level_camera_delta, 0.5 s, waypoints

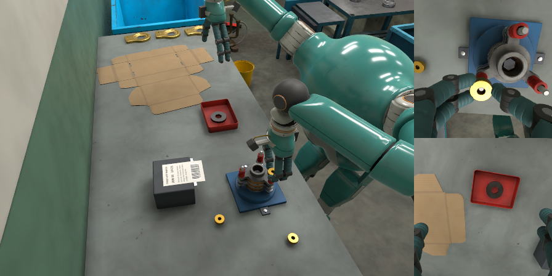R 16 443 874, 0 100 0, 41 0 -91, 126, tips 0 -75 146, 12 74 147, -12 74 147. L 163 592 485, -1 100 -1, -26 0 97, 17, tips 0 17 145, 12 -16 146, -12 -17 146. Base. Camera 715, -1 70 72, 100 1 0

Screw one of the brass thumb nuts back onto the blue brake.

R500500500 L503500499499636499485t500478490i500517493m500516494 B500500500
